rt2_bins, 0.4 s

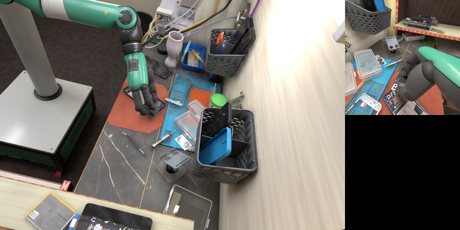R 197 690 59, 5 45 -89, 100 3 7, 38, tips 23 30 153, 30 81 153, 6 95 156. Camera 673 750 617, -62 3 -78, -17 97 17

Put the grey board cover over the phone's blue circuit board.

0 111 130 125 129 129 50 207 128 128 128 128 128 128 128 128 128
